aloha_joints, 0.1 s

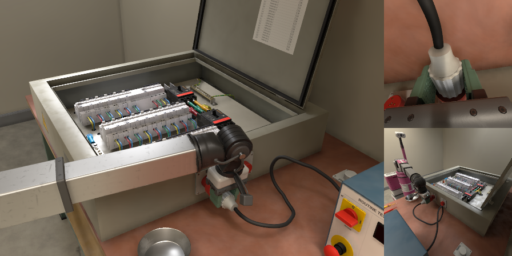R joints 12 93 227 259 8 -95 -102, 940 -196 44, 0 14 -99, -100 1 0, 42. Camera 474 -790 694, 45 73 -51, 85 -52 0
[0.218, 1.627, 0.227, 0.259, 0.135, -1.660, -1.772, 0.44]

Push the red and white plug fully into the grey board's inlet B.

[0.215, 1.629, 0.227, 0.258, 0.134, -1.658, -1.761, 0.34]
